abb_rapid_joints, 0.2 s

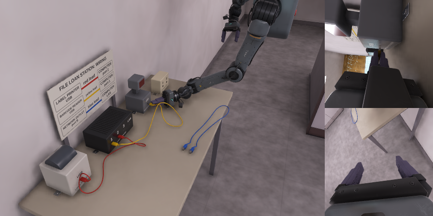R joints 34 92 -60 132 -48 17 -121, 269 -266 1007, -5 62 -79, 92 -27 -27, 94. L joints 9 -3 -2 53 57 15 -72, 530 435 828, 62 78 -6, -9 -1 -100, 8. Torso joints 509. Base. Camera -46 1593 1708, 34 -74 -58, -91 -41 0
T_ROB_R: MoveAbsJ [33.5,92.3,-59.9,132.3,-48.2,16.7,-121.2], vmax, fine, tool0;
T_ROB_R: g_MoveTo 94.0;
T_ROB_L: MoveAbsJ [9.3,-3.2,-1.8,52.9,56.9,14.6,-72.5], vmax, fine, tool0;
T_ROB_L: g_MoveTo 7.9;
Set_torso [509.5];
Set_base [0.0,0.0,0.0];

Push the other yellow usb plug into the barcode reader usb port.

T_ROB_L: MoveAbsJ [10.4,-3.3,-1.5,51.2,57.0,15.3,-72.5], vmax, fine, tool0;
T_ROB_L: g_MoveTo 0.0;
Set_base [0.1,0.1,0.0];
